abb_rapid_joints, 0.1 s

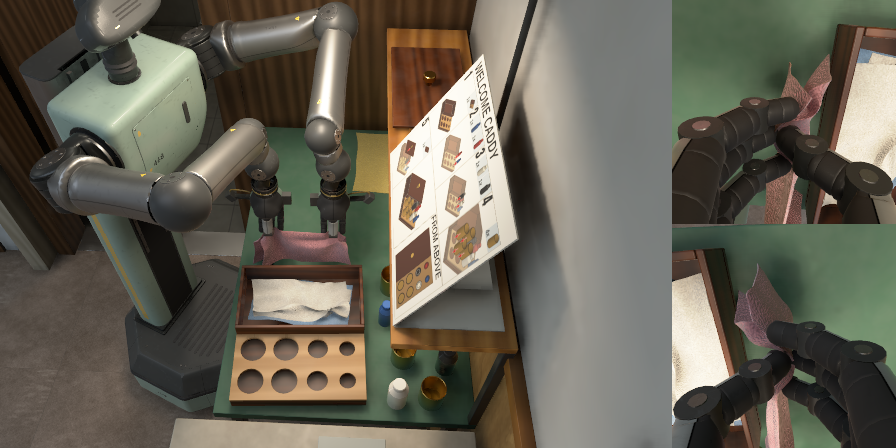R joints 112 9 -105 121 -68 13 86, 367 15 941, -1 1 -100, -44 90 2, 0, tips 0 -5 143, 23 -1 143, 0 12 148, -23 4 144. L joints 112 20 -114 103 -70 17 -72, 507 80 938, -1 0 -100, 45 -89 -1, 0, tips 0 4 143, 23 0 142, 0 -12 148, -23 0 144. Torso joints 702. Base. Camera 908 -696 2065, -28 55 -78, 89 45 0
T_ROB_R: MoveAbsJ [112.4,8.8,-105.1,120.8,-68.0,13.3,85.5], vmax, fine, tool0;
T_ROB_R: g_MoveTo 0.0;
T_ROB_R: Set_thumb [0.0,-4.5,142.6];
T_ROB_R: Set_index [23.0,-1.4,142.8];
T_ROB_R: Set_middle [0.0,11.9,147.7];
T_ROB_R: Set_ring [-23.0,4.1,144.2];
T_ROB_L: MoveAbsJ [112.2,20.0,-114.2,102.9,-69.7,17.0,-71.7], vmax, fine, tool0;
T_ROB_L: g_MoveTo 0.0;
T_ROB_L: Set_thumb [0.0,4.0,142.8];
T_ROB_L: Set_index [23.0,0.2,142.5];
T_ROB_L: Set_middle [0.0,-11.5,147.5];
T_ROB_L: Set_ring [-23.0,-0.1,143.9];
Set_torso [702.0];
Set_base [0.0,0.0,0.0];

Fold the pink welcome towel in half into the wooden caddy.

T_ROB_R: MoveAbsJ [112.5,8.8,-105.0,120.8,-68.1,13.3,85.6], vmax, fine, tool0;
T_ROB_R: Set_thumb [0.0,8.2,135.6];
T_ROB_R: Set_index [23.0,-2.0,143.2];
T_ROB_R: Set_middle [0.0,-2.4,142.4];
T_ROB_R: Set_ring [-23.0,0.9,143.0];
T_ROB_L: Set_thumb [0.0,-8.8,135.8];
T_ROB_L: Set_index [23.0,0.3,142.4];
T_ROB_L: Set_middle [0.0,2.6,142.2];
T_ROB_L: Set_ring [-23.0,2.4,142.1];
Set_base [0.0,0.1,0.0];
